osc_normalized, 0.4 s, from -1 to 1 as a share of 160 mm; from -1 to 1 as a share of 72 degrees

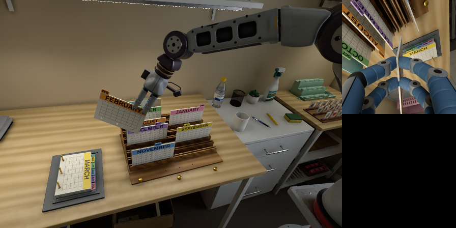R 929 -364 1065, 45 -4 -89, 25 96 8, 0, tips 19 -7 145, 18 5 145, -18 6 146, -18 -6 146. Base. Camera 950 209 1458, -19 -79 -58, -98 16 10

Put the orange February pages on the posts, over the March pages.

[0.436, 0.300, -0.258, 0.279, -0.193, -0.196, 1.00, 0.000, 0.000, 0.000, 0.000, 0.004, 0.009, 0.000, 0.000, 0.000, 0.000, 0.000, 0.000, 0.000, 0.000, 0.000]
